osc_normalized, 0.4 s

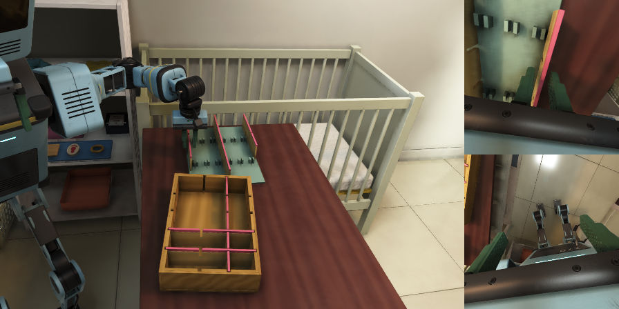R 365 21 404, 0 0 -100, 0 -100 0, 110. L 181 581 63, -2 1 -100, -53 -85 0, 22. Base. Camera 1026 -36 772, -58 57 -58, 66 75 7

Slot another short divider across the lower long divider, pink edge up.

[0.000, 0.000, 0.000, 0.000, 0.000, 0.000, -1.00, 0.000, 0.001, -0.034, 0.000, 0.000, 0.000, 0.60, 0.000, 0.000, 0.000]
